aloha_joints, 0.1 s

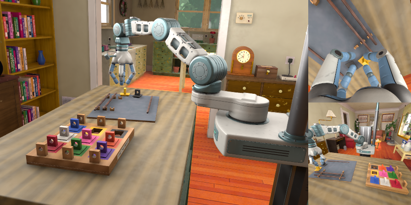R joints 11 21 51 49 0 80 46, 660 -299 100, 0 0 -100, 22 -97 0, 38, tips 0 -29 158, 28 0 158, 0 28 158, -29 0 158. Torso joints 586. Base. Camera 230 978 396, 19 -94 -29, -98 -21 4
[0.187, 0.366, 0.884, 0.860, -0.007, 1.403, 0.799, 0.24, 0.000, -0.029, 0.158, 0.028, 0.000, 0.158, 0.000, 0.028, 0.158, -0.029, 0.000, 0.158, 0.586, 0.000, 0.000, 0.000]

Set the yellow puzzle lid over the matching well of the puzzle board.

[0.289, 0.291, 0.993, 0.702, 0.011, 1.443, 0.745, 0.24, 0.000, -0.029, 0.158, 0.028, 0.000, 0.158, 0.000, 0.029, 0.158, -0.029, 0.000, 0.158, 0.586, 0.000, 0.000, 0.000]
